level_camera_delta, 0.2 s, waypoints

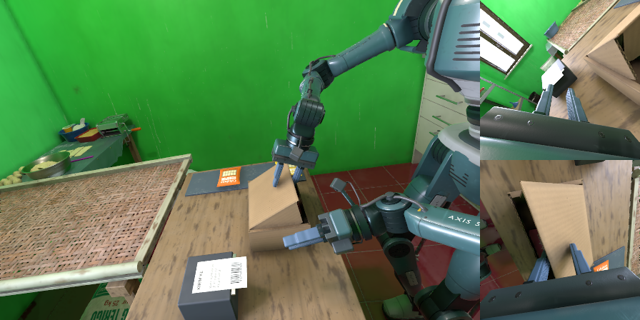R 51 405 588, -38 93 0, -92 -38 5, 38. L 34 418 387, -96 27 6, 26 82 51, 26. Base. Camera 531, -9 46 88, 98 18 0

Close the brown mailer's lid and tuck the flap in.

R508519501499500513499 L464510486465507499500
